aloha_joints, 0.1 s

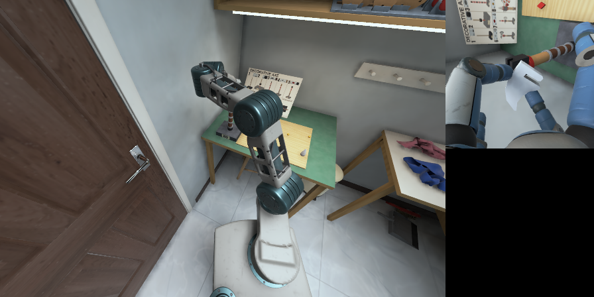R joints 7 -50 24 73 60 38 -125, 738 124 370, 69 -29 -66, -15 84 -52, 32, tips 0 -26 156, 98 0 155, 0 25 157, -98 0 156. Torso joints 584. Base. Camera 17 163 772, 64 0 -77, 0 -100 0
[0.130, -0.877, 0.427, 1.272, 1.043, 0.666, -2.189, 0.20, 0.000, -0.026, 0.156, 0.098, 0.000, 0.155, 0.000, 0.025, 0.157, -0.098, 0.000, 0.156, 0.584, 0.000, 0.000, 0.000]

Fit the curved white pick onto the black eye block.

[-0.009, -0.729, 0.561, 1.146, 1.103, 0.499, -2.459, 0.11, 0.000, -0.017, 0.153, 0.097, 0.000, 0.156, 0.000, 0.011, 0.150, -0.097, 0.000, 0.156, 0.584, 0.000, 0.000, 0.000]
